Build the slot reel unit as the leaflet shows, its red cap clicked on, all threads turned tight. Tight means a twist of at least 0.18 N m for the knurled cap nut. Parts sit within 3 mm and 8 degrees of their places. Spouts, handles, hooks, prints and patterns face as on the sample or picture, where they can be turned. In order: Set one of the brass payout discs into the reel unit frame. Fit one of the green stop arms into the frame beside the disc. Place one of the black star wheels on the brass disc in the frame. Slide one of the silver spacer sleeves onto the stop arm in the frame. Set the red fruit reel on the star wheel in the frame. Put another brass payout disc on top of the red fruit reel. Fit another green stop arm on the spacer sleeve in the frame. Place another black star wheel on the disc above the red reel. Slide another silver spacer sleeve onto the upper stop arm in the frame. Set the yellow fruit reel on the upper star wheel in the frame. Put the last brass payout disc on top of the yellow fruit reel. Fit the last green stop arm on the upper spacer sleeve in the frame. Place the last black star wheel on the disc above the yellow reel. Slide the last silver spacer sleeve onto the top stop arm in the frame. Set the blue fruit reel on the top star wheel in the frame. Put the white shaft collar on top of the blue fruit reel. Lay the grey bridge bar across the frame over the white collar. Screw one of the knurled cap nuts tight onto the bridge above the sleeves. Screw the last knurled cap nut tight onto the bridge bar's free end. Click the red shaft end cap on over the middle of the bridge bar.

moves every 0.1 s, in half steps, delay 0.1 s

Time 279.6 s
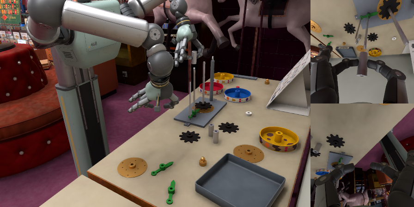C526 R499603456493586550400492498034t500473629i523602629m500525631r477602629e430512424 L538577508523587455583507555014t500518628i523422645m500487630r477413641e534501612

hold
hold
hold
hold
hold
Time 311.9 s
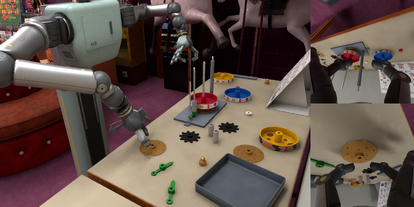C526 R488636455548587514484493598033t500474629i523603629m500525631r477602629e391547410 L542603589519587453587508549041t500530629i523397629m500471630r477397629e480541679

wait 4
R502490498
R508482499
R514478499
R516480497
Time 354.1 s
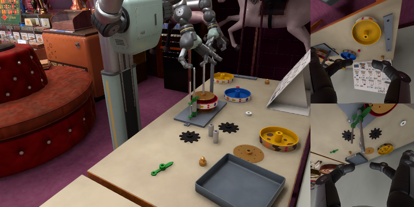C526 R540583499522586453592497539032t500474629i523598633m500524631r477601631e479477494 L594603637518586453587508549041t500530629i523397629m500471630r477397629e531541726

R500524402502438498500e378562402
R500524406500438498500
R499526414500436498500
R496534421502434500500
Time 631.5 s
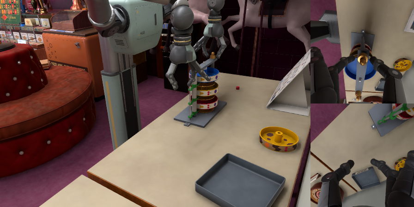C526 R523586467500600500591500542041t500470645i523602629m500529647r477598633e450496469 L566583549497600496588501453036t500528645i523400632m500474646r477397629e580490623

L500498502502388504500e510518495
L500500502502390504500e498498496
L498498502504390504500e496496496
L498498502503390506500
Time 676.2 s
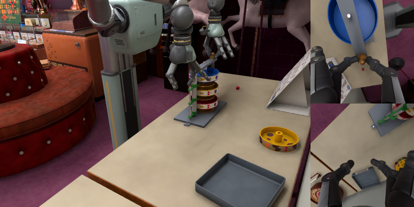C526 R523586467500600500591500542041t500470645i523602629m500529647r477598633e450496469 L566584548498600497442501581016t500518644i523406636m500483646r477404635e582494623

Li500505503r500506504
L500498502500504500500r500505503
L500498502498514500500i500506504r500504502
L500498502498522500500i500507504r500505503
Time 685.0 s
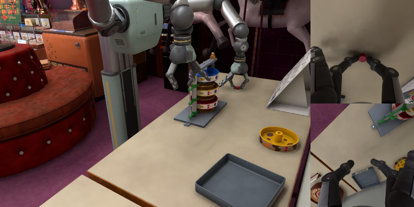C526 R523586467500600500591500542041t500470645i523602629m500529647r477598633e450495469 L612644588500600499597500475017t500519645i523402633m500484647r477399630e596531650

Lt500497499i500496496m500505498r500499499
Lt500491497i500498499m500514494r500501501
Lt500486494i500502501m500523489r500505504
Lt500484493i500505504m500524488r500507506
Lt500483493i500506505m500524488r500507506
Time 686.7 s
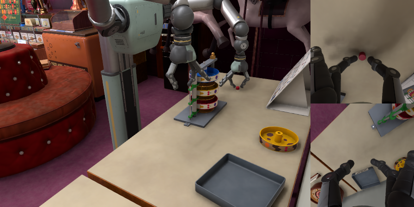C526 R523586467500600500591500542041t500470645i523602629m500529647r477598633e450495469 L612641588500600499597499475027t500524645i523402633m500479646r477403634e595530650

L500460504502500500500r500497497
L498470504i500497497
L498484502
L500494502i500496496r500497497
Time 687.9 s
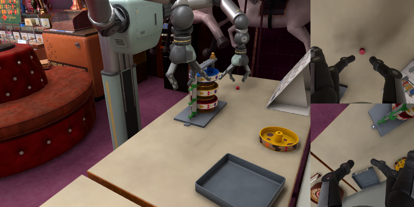C526 R523586467500600500591500542041t500470645i523602629m500529647r477598633e450495469 L612633589500600500597500475035t500527645i523402633m500475647r477398629e595526652

L498540502
L498532502
L498520502
L498508502i500496496
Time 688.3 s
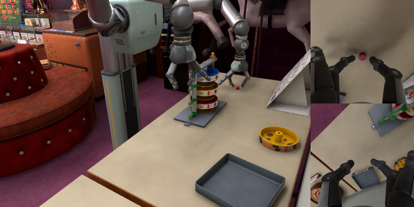C526 R523586467500600500591500542041t500470645i523602629m500529647r477598633e450495469 L612642589500600500597500475035t500527645i523402633m500475647r477397629e595530650

Li500494494
hold
hold
L498500500i500496496
L498504500
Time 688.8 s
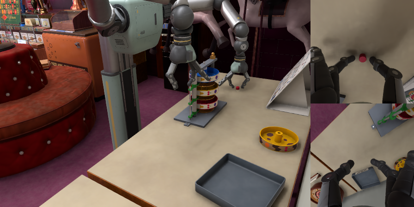C526 R523586467500600500591500542041t500470645i523602629m500529647r477598633e450495469 L612643589500600500597500475035t500527645i523401632m500475647r477397629e595531650

L500508500
L500508502
L498506502
L498498502i500496496
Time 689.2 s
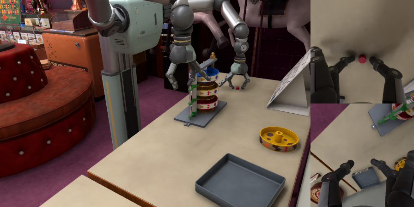C526 R523586467500600500591500542041t500470645i523602629m500529647r477598633e450495469 L612644589500600500597500475035t500527645i523402633m500475646r477397629e596532650

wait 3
Li500496496
hold
Lt500498500m500502500
L498498502t500496500m500504500
L498496502t500496500m500505500
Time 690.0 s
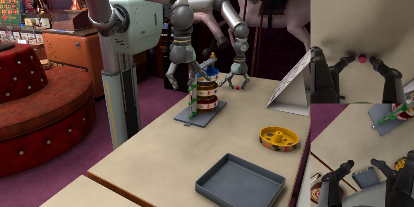C526 R523586467500600500591500542041t500470645i523602629m500529647r477598633e450495469 L612644589500600500597500475034t500527645i523402633m500475646r477397629e596532650

Lt500496500m500504500
Lt500496500m500504500
L498498500t500496500m500504500
Lt500496500m500504500
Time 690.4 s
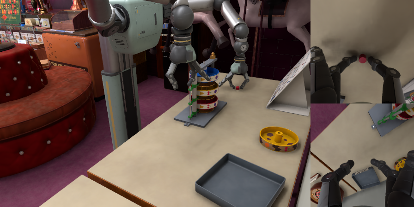C526 R523586467500600500591500542041t500470645i523602629m500529647r477598633e450495469 L612644589500600500597500475024t500522645i523402633m500480646r477397629e596532650

Lt500496500m500504500
Lt500496500m500504500
Lt500496500m500505500
Lt500497499m500505498
Lt500492497i500498498m500514494r500505504
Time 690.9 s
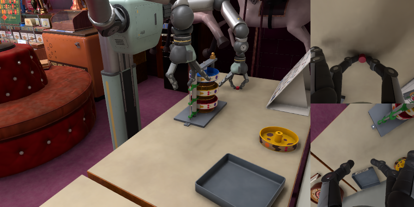C526 R523586467500600500591500542041t500470645i523602629m500529647r477598633e450495469 L612644589500600500597500475016t500518645i523402633m500484647r477397629e596532650

Lt500486494i500501501m500523489r500506505
Lt500484493i500504503m500524488r500506505
Lt500484493i500505504r500506505
L498498502i500505504m500523489r500506505
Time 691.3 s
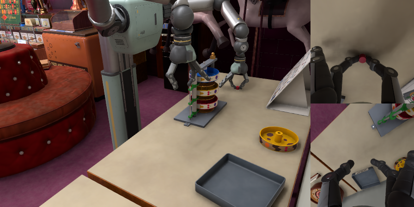C526 R523586467500600500591500542041t500470645i523602629m500529647r477598633e450495469 L612644589500600500597500475013t500517644i523405636m500486646r477403634e596532650

L498496502i500505504r500507505
L498486502r500507504
L498470500r500507504
L494452498r500507504
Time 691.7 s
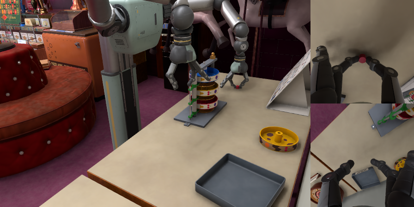C526 R523586467500600500591500542041t500470645i523602629m500529647r477598633e450495469 L612642589500600500597500475013t500517644i523411640m500486646r477411640e596531650

L486438495500500502500r500507504
L471426484
L456422470r500505502
L445418461e496456480
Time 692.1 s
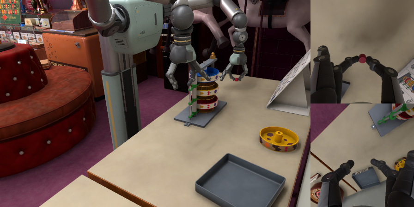C526 R523586467500600500591500542041t500470645i523602629m500529647r477598633e450495469 L608628586500600500597500475012t500517644i523413641m500486646r477418644e595525652

L443418461r500503501e494454475
L443418461e491448469
L443418461e485438465
L443418461e481434464
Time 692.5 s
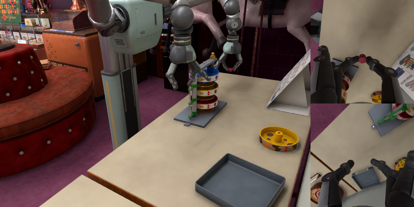C526 R523586467500600500591500542041t500470645i523602629m500529647r477598633e451495469 L596610577500600500597500475012t500517644i523413641m500486646r477422645e593515648

L441416461e475430464
L443418463e473434466
L443420463e467430465
L443420463e465434467
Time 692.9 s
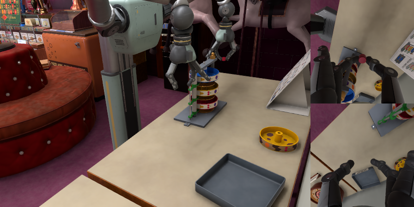C526 R523586467500600500591500542041t500470645i523602629m500529647r477598633e451495469 L583592568500600500597500475012t500517644i523413641m500486646r477422645e588500641

L443416461e465444467
L441420457500502502500e457442464
L442426451e451444458
L441442441e459462442
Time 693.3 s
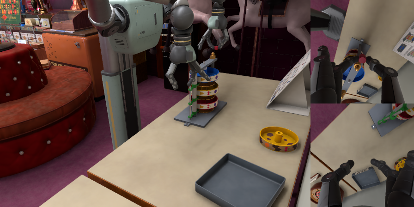C526 R523586467500600500591500542041t500470645i523602629m500529647r477598633e451495469 L571575559500600500597500475012t500517644i523413641m500486646r477422645e579485633

L442458427e464478427
L447482415e465492413
L453502412e465504409
L457510412
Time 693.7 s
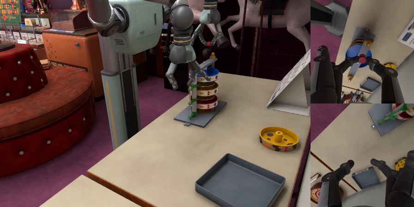C526 R523586467500600500591500542041t500470645i523602629m500529647r477598633e451495469 L559568541500600500597501475012t500517644i523413641m500486646r477422645e570479618

L463514419
L469516433
L476516452
L486522477
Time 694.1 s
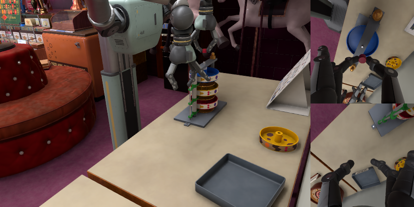C526 R522586466500600500591500542041t500470645i523602629m500529647r477598633e451495469 L551571524499600501597501474012t500517644i523413641m500486646r477422645e562482600

L494530498
L501528510
L503522514498500500500
L501512510
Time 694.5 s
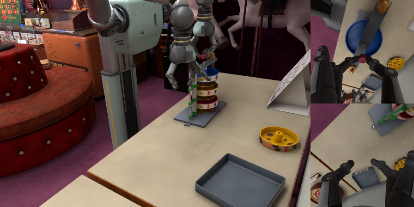C526 R523586467500600500591500542041t500470645i523602629m500529647r477598633e451495469 L550577523499600500597501474012t500517644i523413641m500486646r477422645e563486596

hold
hold
hold
hold
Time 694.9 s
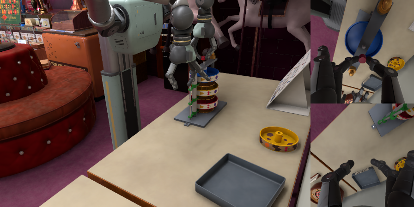C526 R522586466500600500591500542041t500470645i523602629m500529647r477598633e451495469 L550578523500600500597500474012t500517644i523413641m500486646r477422645e564487597

hold
hold
L500498504
L501498506
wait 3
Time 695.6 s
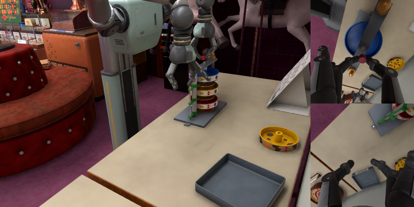C526 R523586466500600500591500542041t500470645i523602629m500529647r477598633e451495469 L551578524500600500597500474012t500517644i523413641m500486646r477422645e564487597

L505500516
L508502529
L509506531
L506508525
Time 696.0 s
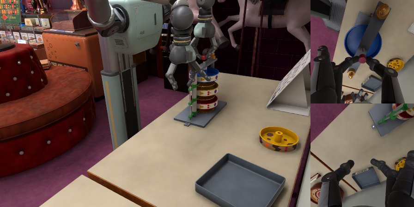C526 R522586466500600500591500542041t500470645i523602629m500529647r477598633e451495469 L552579526500600500597500475012t500517644i523413641m500486646r477422645e566486599

L503506514
L500502506
hold
hold
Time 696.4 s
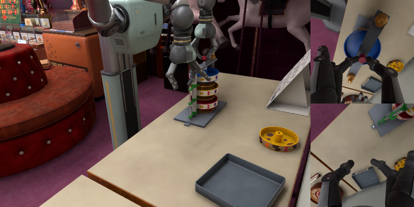C526 R523586467500600500591500543041t500470645i523602629m500529647r477598633e451495469 L553580529500600500597500474012t500517644i523413641m500486646r477422645e568487602

hold
L500502504
L500508504
L500510502
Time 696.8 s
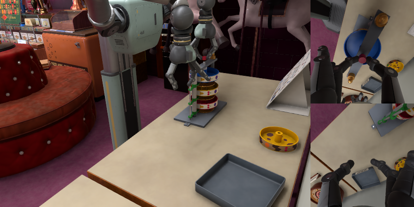C526 R523586467500600500591500542041t500470645i523602629m500529647r477598633e451495469 L553580529500600500597500474012t500517644i523413641m500486646r477422645e568487601

L500510502
L500508504
L498508504e498500496
L500498504e498502496
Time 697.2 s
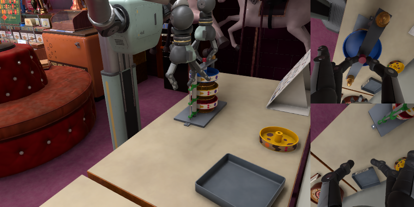C526 R523586466500600500591500542041t500470645i523602629m500529647r477598633e451495469 L553582529500600500597500474012t500516644i523413641m500486645r477422645e569488601

L500496502
hold
hold
hold
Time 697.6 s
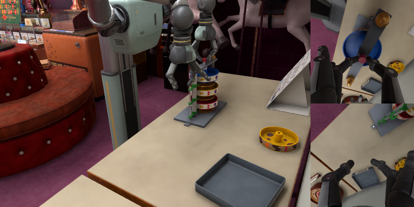C526 R523586466500600500591500542041t500470645i523602629m500529647r477598633e451495469 L553582529499600500597500474012t500516644i523413641m500486645r477422645e569488601

hold
L496496502
L496494500
hold
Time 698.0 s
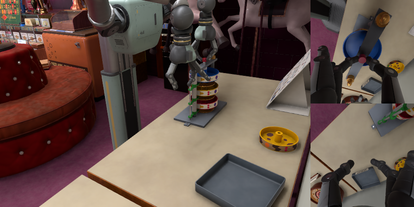C526 R523586467500600500591500542041t500470645i523602629m500529647r477598633e451495469 L553582529500600500597500474012t500516644i523413641m500486645r477422645e568488601

hold
hold
L500500504
L500504502
L498508502
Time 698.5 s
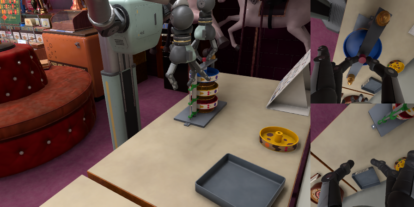C526 R523586467500600500591500542041t500470645i523602629m500529647r477598633e451495469 L552582529500600500597500474012t500516644i523413641m500486645r477422645e568488601

L498508504
L500506504
L500506504
L500506504
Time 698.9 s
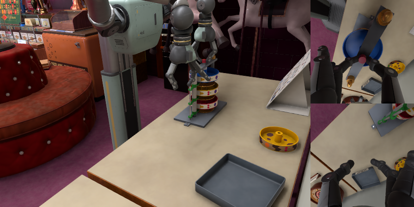C526 R523586466500600500591500542041t500470645i523602629m500529647r477598633e451495469 L552584529500600500597500474012t500516644i523413641m500486645r477422645e569489600

hold
hold
hold
Lt500492497i500499500m500512495
Lt500499500m500501500
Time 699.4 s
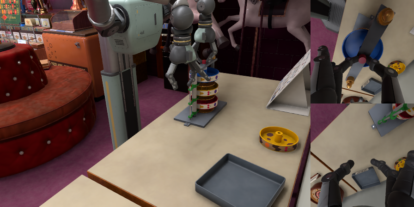C526 R523586466500600500591500542041t500470645i523602629m500529647r477598633e451495469 L552585528500600500597500474012t500516644i523413641m500486645r477422645e569489600

Lt500501500m500499500
hold
Lt500501500
Lt500501500m500499500
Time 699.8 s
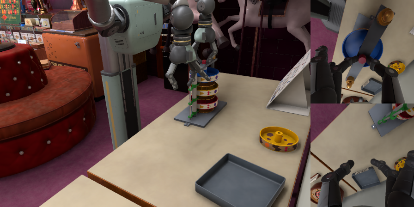C526 R523586466500600500591500542041t500470645i523602629m500529647r477598633e451495469 L552584529500600500597500474016t500518644i523412641m500484646r477422645e569489600

Lt500503500m500498500
Lm500497500
Lr500498499
Li500493495m500497500r500488494
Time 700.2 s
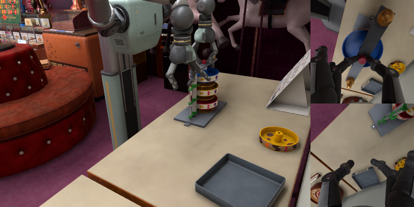C526 R523586467500600500591500542041t500470645i523602629m500529647r477598633e451495469 L552585529500600500597500474020t500520644i523412641m500483646r477422645e569490600

Li500489492r500486492
Lt500501501i500489492r500486492
L498492502i500491493m500499501r500487491
L498484502r500489492
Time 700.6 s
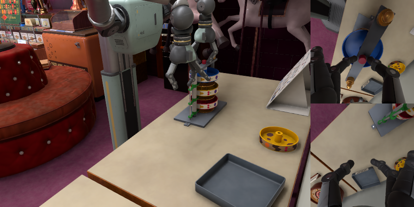C526 R523586466500600500591500542041t500470645i523602629m500529647r477598633e451495469 L552585529500600500597500474023t500521644i523403634m500480646r477409638e569490600

L500480502t500501500i500497497
L500478504r500496496
L500484504
L500492504i500496497
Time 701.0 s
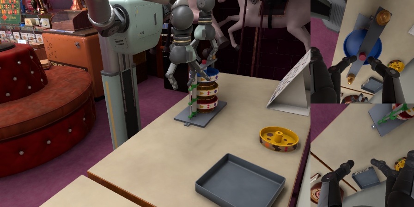C526 R523586466500600500591500542041t500470645i523602629m500529647r477598633e451495469 L552581529500600500597500474025t500522645i523400631m500479647r477398630e568488601

Li500497498r500496496
Li500497497r500496496
Lr500496496
hold
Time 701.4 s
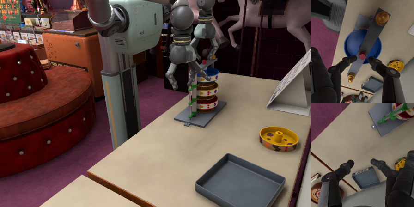C526 R523586466500600500591500542041t500470645i523602629m500529647r477598633e451495469 L552580529500600500597500474026t500523645i523398630m500479647r477401632e568487601

Li500497497
hold
Lr500496496
Lt500497500i500497497m500504500
L500498506t500495500m500506500
L501498506
Lt500495500m500506500
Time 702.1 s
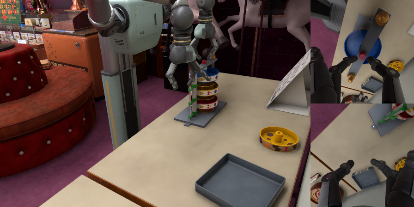C526 R523586466500600500591500542041t500470645i523602629m500529647r477598633e451495469 L552580529500600500597500474021t500521645i523400632m500482647r477402633e568487601

Lt500495500i500497497m500506500
Lt500495500m500506500
Lt500495500m500506500
Lt500495500m500506499
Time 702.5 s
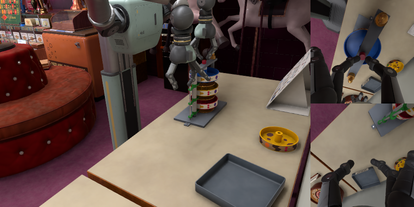C526 R523586466500600500591500542041t500470645i523602629m500529647r477598633e451495469 L553580529500600500597500474009t500516645i523401632m500489647r477402633e568487601

Lt500495500m500506499
Lt500495500m500504500
Lt500495500
Lt500499500m500501500
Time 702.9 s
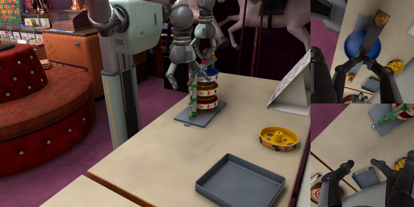C526 R523586466500600500591500542041t500470645i523602629m500529647r477598633e451495469 L553580529500600500597500474000t500511645i523401632m500495647r477402633e568487601

Lt500492496i500498498m500513493r500497497
L500502504t500496498i500502502m500507497r500501501
L500508504r500501501
L500510502
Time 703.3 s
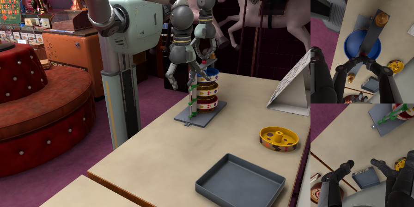C526 R523586466500600500591500542041t500470645i523602629m500529647r477598633e451495469 L552580529500600500597500474000t500509645i523402633m500496646r477403634e568487601

L500514502t500497499i500501501m500505499
L500516502m500504499r500501500
Lt500486493m500519490
Lt500476486i500501501m500533477r500501501
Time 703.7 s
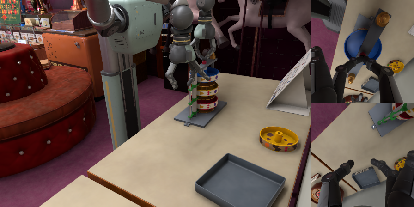C526 R522586467500600500591500542041t500470645i523602629m500529647r477598633e451495469 L552581529500600499597500475000t500510645i523404635m500497645r477404635e568488601

Lt500470481i500503502m500540468r500507504
Li500505503m500540469r500507504
L500504504t500475485i500503502m500535475r500504503
L500492504t500491494i500496497m500514490r500495496
